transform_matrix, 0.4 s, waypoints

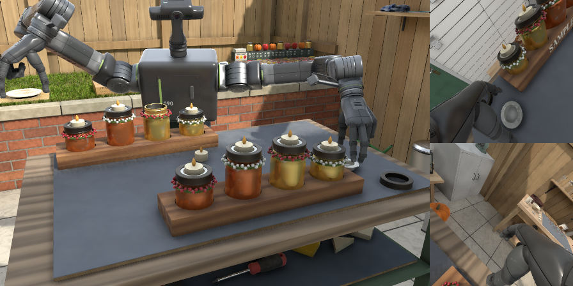R 538 -356 1078, 1 -1 -100, 55 -83 2, 84, tips 15 -3 124, 24 97 125, 6 97 125, -10 40 66, -22 39 60. L 568 481 922, 1 0 -100, -100 -4 -1, 96, tips 15 11 123, 23 -102 125, 6 -105 125, -10 -40 66, -21 -39 59. Base. Camera 1468 107 1290, -93 2 -36, 2 100 0
right matrix: 0.834 0.552 0.009 0.538 0.552 -0.834 -0.015 -0.356 0.000 0.017 -1.000 1.078; gripper: 0.084; thumb: 0.015 -0.003 0.124; index: 0.024 0.097 0.125; middle: 0.006 0.097 0.125; ring: -0.010 0.040 0.066; little: -0.022 0.039 0.060
left matrix: 0.036 -0.999 0.014 0.568 -0.999 -0.036 -0.001 0.481 0.002 -0.014 -1.000 0.922; gripper: 0.096; thumb: 0.015 0.011 0.123; index: 0.023 -0.102 0.125; middle: 0.006 -0.105 0.125; ring: -0.010 -0.040 0.066; little: -0.021 -0.039 0.059
base: 0.000 0.000 0.000

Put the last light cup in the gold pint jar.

right matrix: 0.834 0.552 0.009 0.538 0.552 -0.834 -0.014 -0.356 0.000 0.017 -1.000 1.078; gripper: 0.085; thumb: 0.015 -0.004 0.124; middle: 0.006 0.096 0.125; little: -0.021 0.039 0.060
left matrix: 0.039 -0.999 0.015 0.569 -0.999 -0.039 0.001 0.479 0.000 -0.015 -1.000 0.922; index: 0.024 -0.104 0.125; ring: -0.010 -0.040 0.065
